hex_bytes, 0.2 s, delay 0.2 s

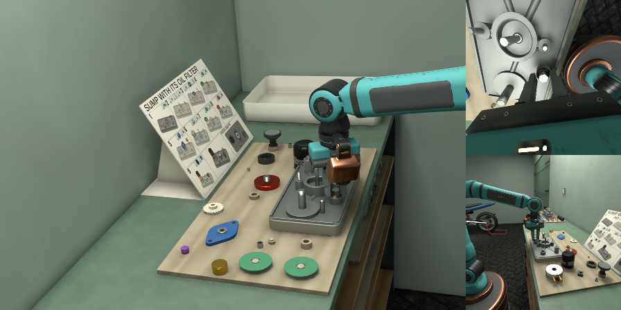R 177 712 1335, 0 100 0, 99 0 11, 27. Camera 788, -4 41 91, 100 10 0

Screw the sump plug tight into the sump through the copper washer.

8008008007FF7FFD30FFF
